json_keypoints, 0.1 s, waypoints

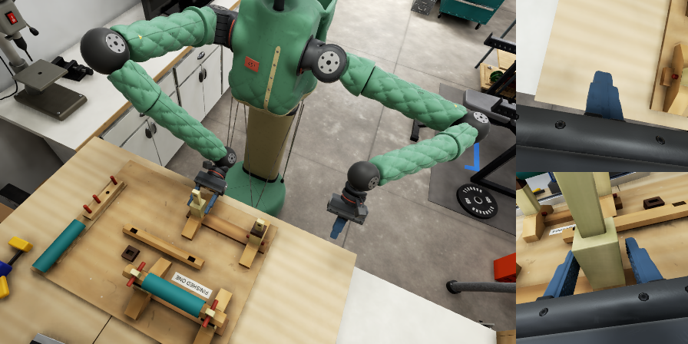R 715 28 97, 97 0 -25, 0 -100 0, 58. L 647 485 197, 57 1 -82, 2 -100 0, 0. Base. Camera 1084 326 1018, -54 -15 -83, -41 91 10
{"right": {"points": [598.5, 27.8, 126.7, 714.6, 67.2, 97.0, 714.9, -10.4, 96.7]}, "left": {"points": [578.3, 483.4, 295.4, 647.1, 475.1, 197.0, 646.7, 495.1, 197.0]}, "base": [0.0, 0.0, 0.000]}

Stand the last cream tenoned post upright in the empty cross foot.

{"right": {"points": [597.4, 28.7, 126.9, 713.9, 66.8, 97.5, 713.4, -10.7, 97.2]}, "left": {"points": [578.5, 483.9, 295.3, 647.4, 475.6, 196.9, 646.9, 495.6, 196.9]}, "base": [0.1, 0.0, 0.001]}
